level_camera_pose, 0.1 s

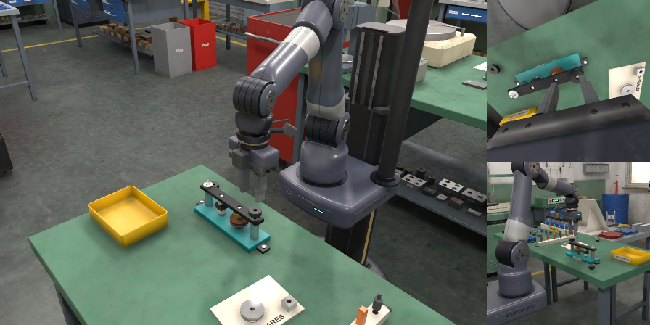R 22 519 760, 0 100 1, 64 1 -77, 40. Base. Camera 1475, 0 51 86, 100 -1 0
R505630440500600501564501423040 B500500500

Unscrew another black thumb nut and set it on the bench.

R507632436500600500559500419040
